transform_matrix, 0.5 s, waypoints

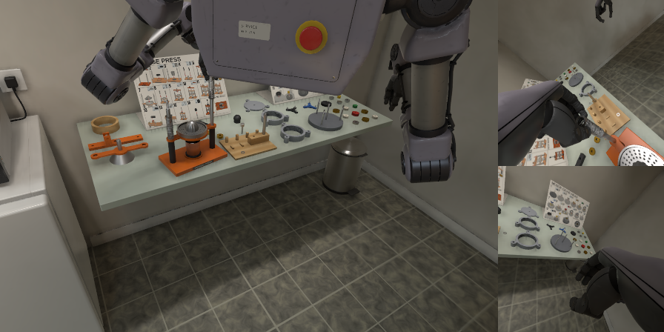R 445 -312 1083, 0 3 -100, 100 8 1, 31, tips 15 24 124, 22 69 125, 5 70 126, -11 40 66, -27 38 59. L 418 295 1095, 0 0 -100, -63 77 0, 14, tips 15 -32 124, 22 -61 125, 5 -60 125, -12 -43 56, -28 -40 51. Base. Camera -585 -77 1479, 79 17 -58, 25 -97 6
right matrix: -0.084 0.996 0.004 0.445 0.996 0.084 0.031 -0.312 0.030 0.007 -1.000 1.083; gripper: 0.031; thumb: 0.015 0.024 0.124; index: 0.022 0.069 0.125; middle: 0.005 0.070 0.126; ring: -0.011 0.040 0.066; little: -0.027 0.038 0.059
left matrix: -0.773 -0.634 0.000 0.418 -0.634 0.773 -0.002 0.295 0.001 -0.001 -1.000 1.095; gripper: 0.014; thumb: 0.015 -0.032 0.124; index: 0.022 -0.061 0.125; middle: 0.005 -0.060 0.125; ring: -0.012 -0.043 0.056; little: -0.028 -0.040 0.051
base: 0.000 0.000 0.000

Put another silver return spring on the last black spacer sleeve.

right matrix: -0.084 0.996 0.004 0.445 0.996 0.084 0.030 -0.312 0.030 0.007 -1.000 1.083; thumb: 0.014 0.023 0.124; index: 0.023 0.069 0.125
left matrix: -0.773 -0.634 0.000 0.417 -0.634 0.773 -0.001 0.295 0.001 -0.001 -1.000 1.044; gripper: 0.000; thumb: 0.016 -0.051 0.117; index: 0.021 -0.053 0.122; middle: 0.005 -0.048 0.120; little: -0.027 -0.040 0.051
